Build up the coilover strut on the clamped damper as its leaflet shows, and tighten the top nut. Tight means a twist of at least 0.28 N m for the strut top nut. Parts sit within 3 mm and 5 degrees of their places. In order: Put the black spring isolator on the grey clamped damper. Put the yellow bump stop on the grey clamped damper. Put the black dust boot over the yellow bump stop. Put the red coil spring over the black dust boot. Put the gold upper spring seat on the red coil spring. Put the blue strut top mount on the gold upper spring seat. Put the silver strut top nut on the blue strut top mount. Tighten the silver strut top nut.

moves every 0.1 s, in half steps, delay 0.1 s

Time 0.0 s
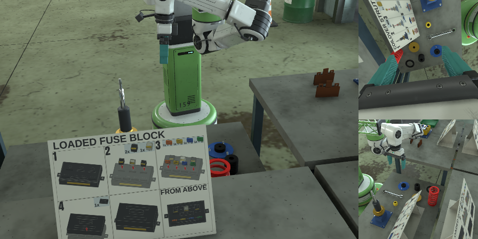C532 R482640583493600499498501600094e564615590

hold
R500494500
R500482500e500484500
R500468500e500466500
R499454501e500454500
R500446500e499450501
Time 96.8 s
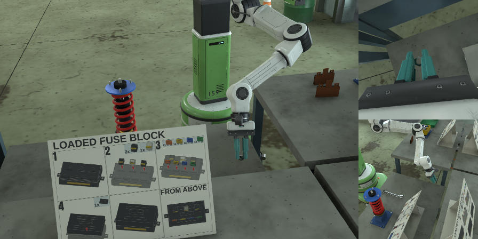C532 R547717534499588453400500502018e610637613

R420438550501516501500
R418440550503516500500
R418444550501514499500
R416446552500514500500e468460490
R418448553500516500500
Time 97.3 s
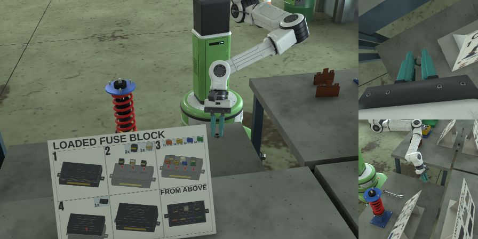C532 R523700549492588454402500517018e603625610

R415450553500516500500
R415452553500516500500
R413452555500516500500
R413456555500516500500
R413458555500514500500e442472493
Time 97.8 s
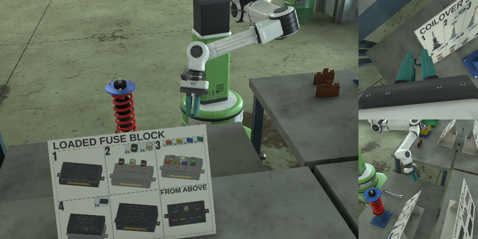C532 R503689562486588455405500531018e594619608

R412458556501514501500e439470495
R411460557501516501500
R411464557500516500500
R411464557500516500500
R411466557500516500500
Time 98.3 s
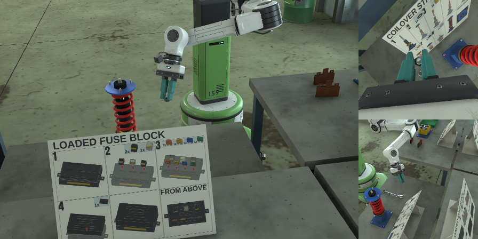C532 R479678577479588458410500544018e578613607

R409466556500514500500
R408470557500514500500
R409472559500516500500
R409476559500516500500
R408478557500516500500
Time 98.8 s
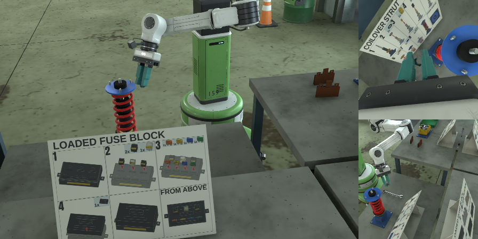C532 R453670594474588461418500557018e553609609

R411484557500514500500
R419488552499514501500
R436496541500510503500
R457500528501506501500
R479502515500504500500
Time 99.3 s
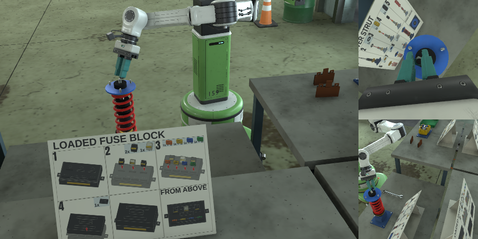C532 R434668605469588465424500565018e537610614

hold
R500500500
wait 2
R500502500
R500508500
R500510500
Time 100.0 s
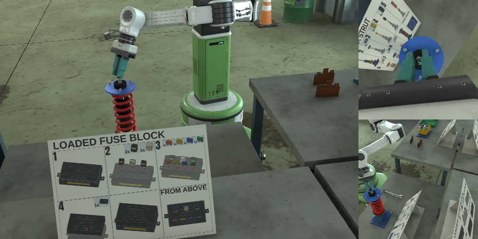C532 R433668606469588465425500566018e536611615

R500510500
R500508500
R500508500
R500508500e500498500
R500508500
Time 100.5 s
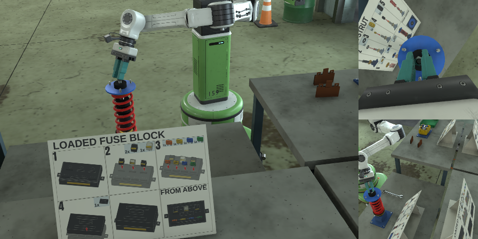C532 R433671606469588465425500566018e536612614

R500504500
hold
hold
R500500500
hold
hold
hold
R500500500500500500510
R500500500500500500509
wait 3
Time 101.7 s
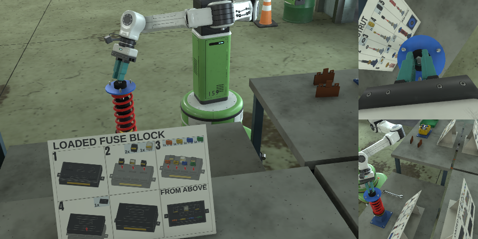C532 R433672606469588465425500566022e536612614

hold
R500500500503500497500
R501504501510500490500
R501506504518500485500
R503504506523500480500
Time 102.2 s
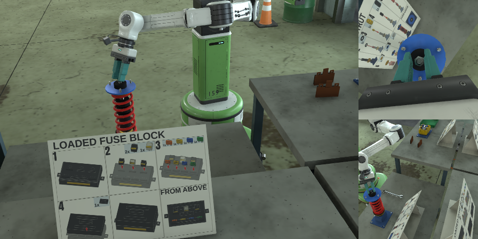C532 R433673606475592471425500566027e533612615

R504502504526500478500
R503502506527500476500
R506504506527500476500
R506502506527500476500
R504500504523492480500
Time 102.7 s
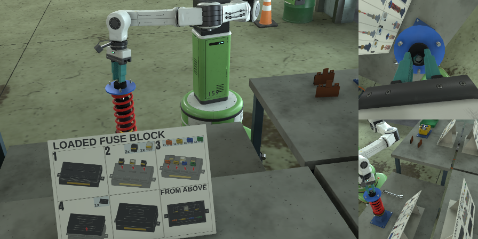C532 R434673607495600495425500566027e523614621

R501498504513472490500
R501498501503448497500
R500500500500428500500
R500500500499416501500
R500498500499412501500
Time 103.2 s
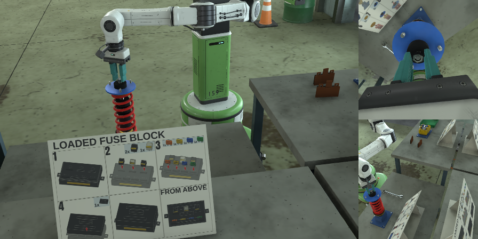C532 R434674608500600500402500521027e519614623

R500498500500416500500
R500500500500430500500
R500500500500450500500
R500498500500476500500
hold
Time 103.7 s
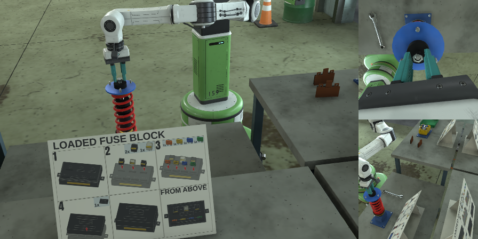C532 R434673608500600500405500468027e519612624

hold
R500500500500500500473
hold
hold
hold
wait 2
